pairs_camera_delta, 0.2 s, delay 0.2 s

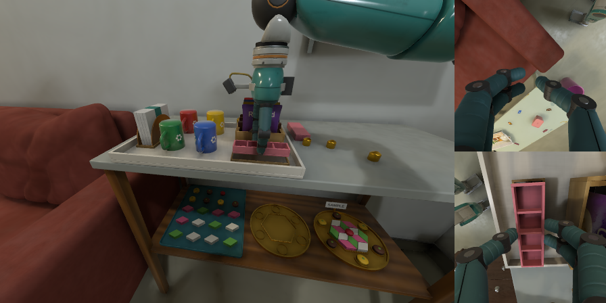R 75 -20 338, 1 89 46, 15 -46 88, 31, tips 0 -24 145, 12 25 146, -12 24 146. L -480 -53 71, -1 88 48, 53 41 -74, 13, tips 0 16 146, 12 -14 147, -12 -14 147. Base. Head -18 28. Camera 193, 0 -88 -47

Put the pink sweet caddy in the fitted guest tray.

R: position x=+0 y=+2 z=+1 rotation rx=+0.2 ry=-0.1 rz=+0.2 grip=-14 thumb thumb_x=+0 thumb_y=+10 thumb_z=-3 index index_x=+0 index_y=-7 index_z=-2 middle middle_x=+0 middle_y=-7 middle_z=-2 | L: position x=+0 y=+0 z=+0 grip=+1 thumb thumb_x=+0 thumb_y=+0 thumb_z=+0 index index_x=+0 index_y=+0 index_z=+0 middle middle_x=+0 middle_y=+0 middle_z=+0 | base forward=+0 left=+0 turn_left=+0.0
